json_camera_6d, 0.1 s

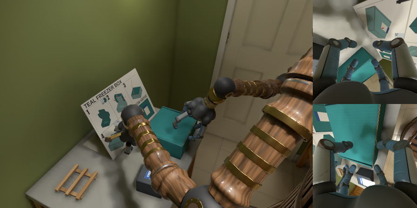R 145 105 1071, -42 60 68, 26 80 -54, 100, tips 0 -60 179, 60 0 178, 0 59 179, -59 0 179. L -102 159 1046, -7 41 91, -94 -32 7, 73, tips 0 45 179, 46 0 179, 0 -47 178, -46 0 179. Base. Camera 1671, 4 -81 -59
{"right": {"position": [0.145, 0.105, 1.071], "rotation": [0.869, 0.053, 0.492, 0.260, 0.798, -0.544], "gripper": 0.100, "thumb": [0.000, -0.060, 0.179], "index": [0.060, 0.000, 0.178], "middle": [0.000, 0.059, 0.179], "ring": [-0.059, 0.000, 0.179]}, "left": {"position": [-0.102, 0.159, 1.046], "rotation": [-0.320, 0.853, -0.413, -0.945, -0.319, 0.073], "gripper": 0.073, "thumb": [0.000, 0.045, 0.179], "index": [0.046, 0.000, 0.179], "middle": [0.000, -0.047, 0.178], "ring": [-0.046, 0.000, 0.179]}, "base": [0.000, 0.000, 0.000]}

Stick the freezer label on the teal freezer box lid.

{"right": {"position": [0.127, 0.077, 1.068], "rotation": [0.890, 0.016, 0.457, 0.270, 0.788, -0.554], "gripper": 0.100, "thumb": [0.000, -0.061, 0.179], "index": [0.059, 0.000, 0.179], "middle": [0.000, 0.060, 0.179], "ring": [-0.060, 0.000, 0.179]}, "left": {"position": [-0.100, 0.159, 1.016], "rotation": [-0.276, 0.859, -0.432, -0.952, -0.307, -0.002], "gripper": 0.053, "thumb": [0.000, 0.034, 0.179], "index": [0.034, 0.000, 0.179], "middle": [0.000, -0.036, 0.178], "ring": [-0.034, 0.000, 0.179]}, "base": [0.000, 0.000, 0.000]}
